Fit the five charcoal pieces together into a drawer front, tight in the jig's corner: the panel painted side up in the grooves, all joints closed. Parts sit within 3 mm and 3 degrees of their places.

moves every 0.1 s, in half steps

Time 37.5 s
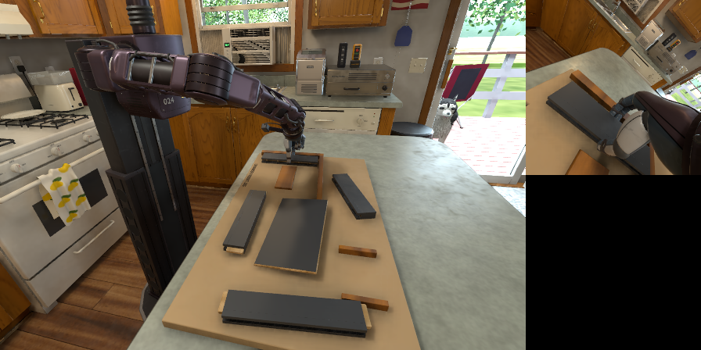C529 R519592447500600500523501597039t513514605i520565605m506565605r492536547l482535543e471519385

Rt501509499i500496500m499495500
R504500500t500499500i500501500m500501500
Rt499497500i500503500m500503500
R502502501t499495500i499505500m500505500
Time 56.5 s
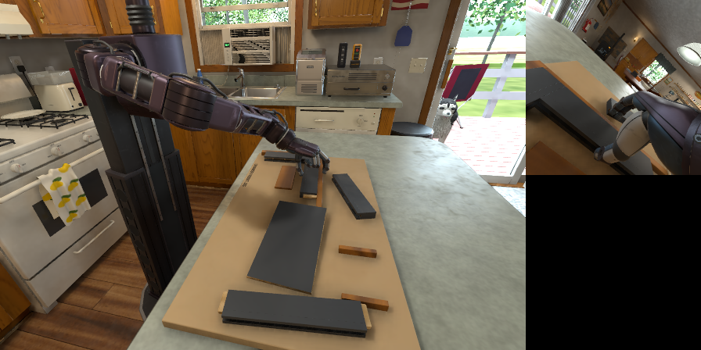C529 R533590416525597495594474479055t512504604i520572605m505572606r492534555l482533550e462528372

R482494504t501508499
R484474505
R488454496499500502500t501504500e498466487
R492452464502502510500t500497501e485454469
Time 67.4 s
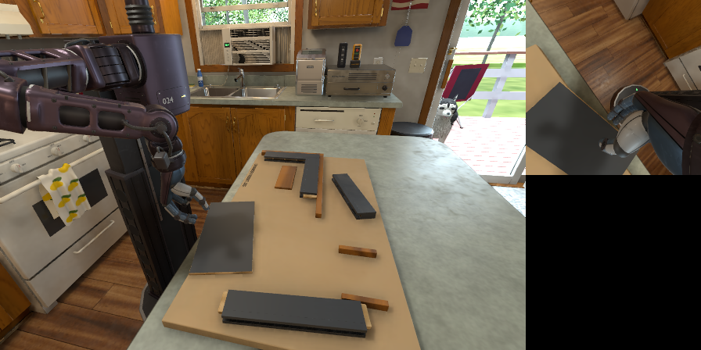C529 R460583360567574501426567499030t513518604i520561606m505561605r492534555l482533550e392512338

hold
hold
hold
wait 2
R502522501
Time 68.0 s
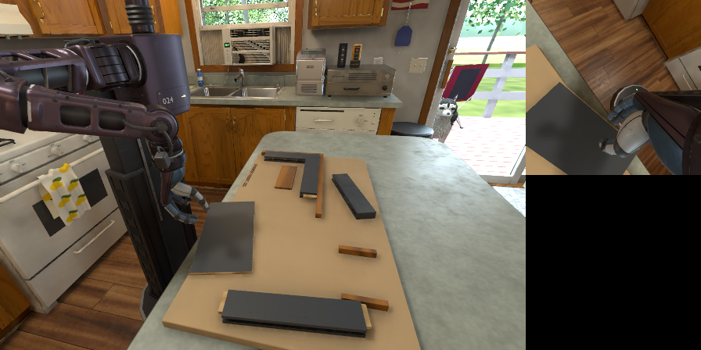C529 R460583360567574501426567499030t513518604i520561606m505561605r492534555l482533550e392512338

R502544501
R504556502e522512496
R506548501e523510499
R515530501e528504499
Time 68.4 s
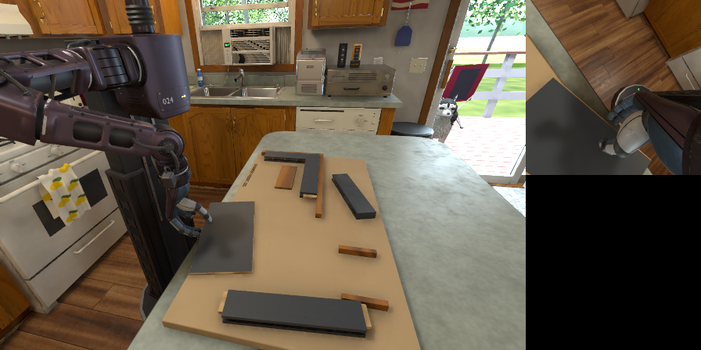C529 R461593359567574501426567499030t513518604i520561606m505561605r492534555l482533550e396514338

R526514502
R532502503
R532500503
R521498502
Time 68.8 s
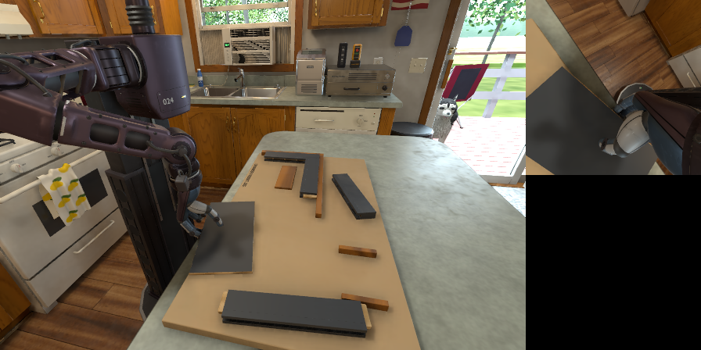C529 R466594360567574501426567499031t513518604i520561606m505561605r492534555l482533550e403515338

hold
hold
hold
hold
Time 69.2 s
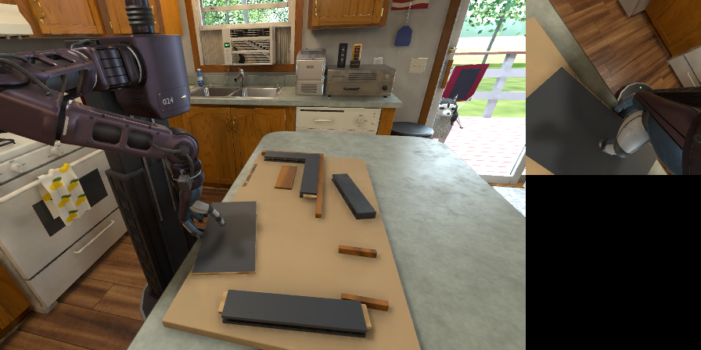C529 R468594359567574501426567499031t513518604i520561606m505561605r492534555l482533550e404514338

R496494503499500493500t500505500m500495500
R492490503499500484500i500499500
R487486502499500477500m500495500
R485484503500500475500t500504500m500495500
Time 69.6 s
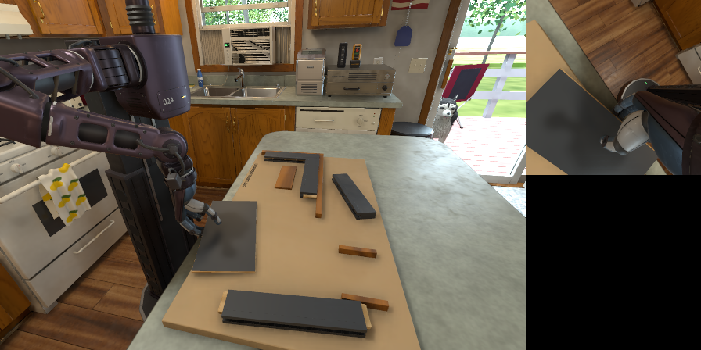C529 R466592359575566501434575499024t513522604i520561606m505556605r492534555l482533550e398515338

R486484504500500475500t500503500m500501500
R489486503500500478500t500503501m500501500
R495490502500500487500t500504499i500496499m500497499
Rt501512496i499492498m500491497r500500498l500500498
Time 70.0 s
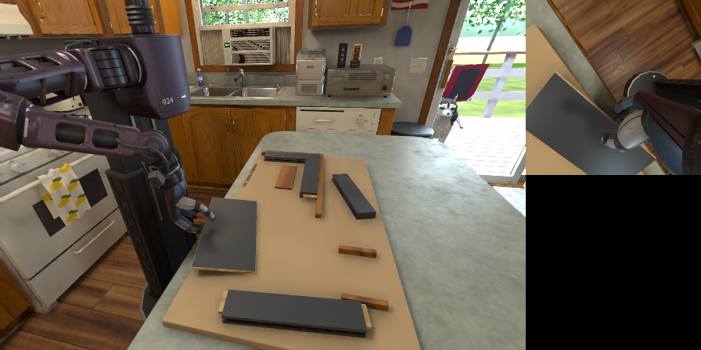C529 R465589359583556501444583499018t513526604i520558605m505555605r492534555l482533550e388516339

Rt502520492i499488497m500486495l501500498
R501500503t502516494m500490496r500500497
Rt501511495l501501498
Rt501510495i499496499m499491496r500500498
Rt501513494i499492498m499488495r500500498l500500498
Rr500500498l500500498
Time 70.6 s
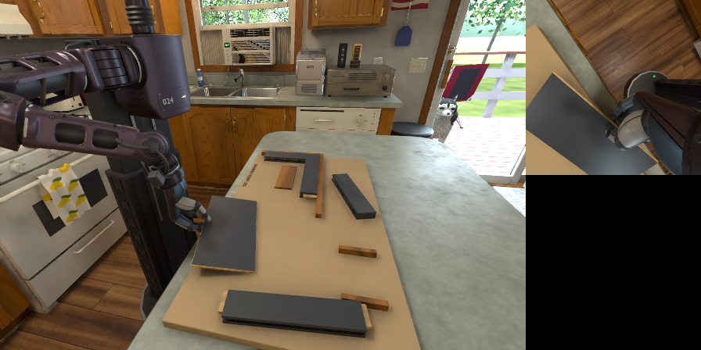C529 R465589359583556501444583499001t514536601i519550604m506549604r492534551l483533546e388516339

Rt502514494i499492498m499487495r500500498
Rt502515493i499492497r500500498l500500498
Rt502516493m498487494r500500498
R501494503498500499500t502517493i500492497l500501498
R501486503494498494500
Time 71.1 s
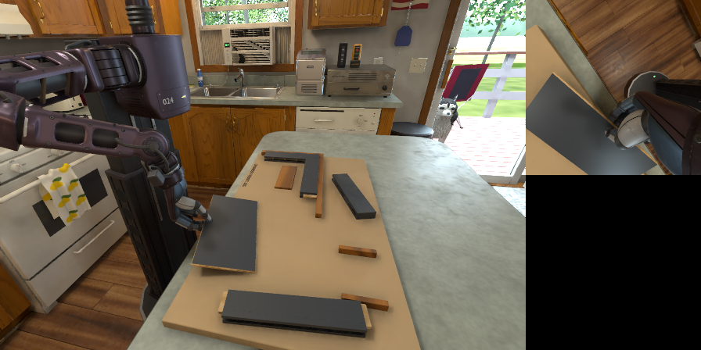C529 R465589360583556501444583499001t513535602i519549604m504548605r492534549l482533544e388516339

R501480503493496492500t502517492r499501499
R499478502491494491500
R499476502491494491500
R499474502491494491500
